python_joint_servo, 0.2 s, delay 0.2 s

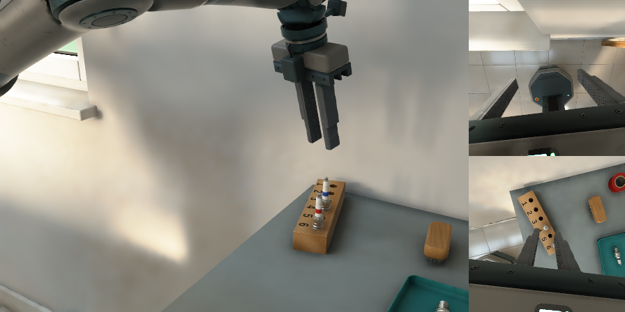R joints 39 121 -47 101 -73 68 -160, 346 -755 1025, 22 -13 -97, -50 -87 0, 32. L joints 118 13 -87 92 -62 98 -98, 522 -21 1145, 0 0 -100, 0 -100 0, 128. Torso joints 629. Camera -475 -981 1328, 84 40 -37, 42 -91 -2
right.servo_j([0.682, 2.104, -0.822, 1.762, -1.275, 1.187, -2.799])
right.gripper.move(0.032)
left.servo_j([2.058, 0.231, -1.516, 1.614, -1.085, 1.706, -1.711])
left.gripper.move(0.128)
torso.move(0.629)

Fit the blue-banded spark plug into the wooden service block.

right.servo_j([0.677, 2.116, -0.776, 1.747, -1.250, 1.233, -2.811])
